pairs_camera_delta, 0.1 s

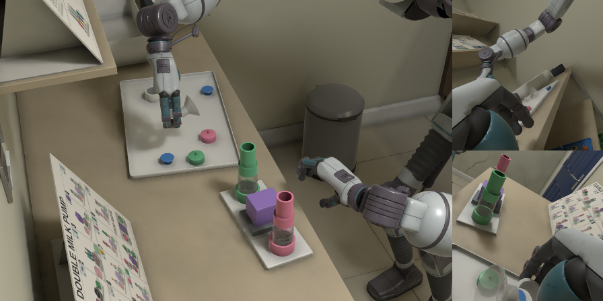R -145 -94 1834, 2 78 62, 7 62 -78, 40, tips 21 28 153, 34 89 154, 8 88 154. L 225 94 1727, -35 35 87, 53 84 -12, 62, tips 22 -16 153, 34 -99 155, 9 -100 155. Base. Camera 1213, -1 -77 -64

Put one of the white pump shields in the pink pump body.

R: position x=+28 y=+7 z=-45 rotation rx=+0.0 ry=+0.8 rz=+0.6 grip=-15 thumb thumb_x=+2 thumb_y=+23 thumb_z=-6 index index_x=-1 index_y=-13 index_z=-3 middle middle_x=+0 middle_y=-11 middle_z=-3 | L: position x=+0 y=+0 z=+0 grip=-1 thumb thumb_x=+0 thumb_y=+1 thumb_z=+0 index index_x=+0 index_y=+0 index_z=+0 middle middle_x=+0 middle_y=+0 middle_z=+0 | base forward=+0 left=+0 turn_left=+0.0
